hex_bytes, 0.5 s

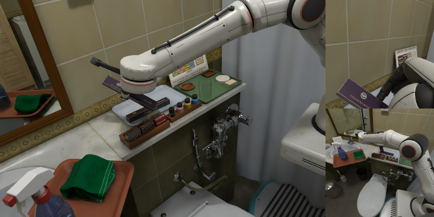R -168 420 768, -44 81 39, 36 -24 90, 19, tips 21 39 176, 21 94 178, 9 64 89, -14 61 80, -32 60 72. Base. Camera 577, -6 55 83, 99 12 0

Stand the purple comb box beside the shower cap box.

86C706774691AC3B04F90800800800800800800800800800800800800800800800800800800
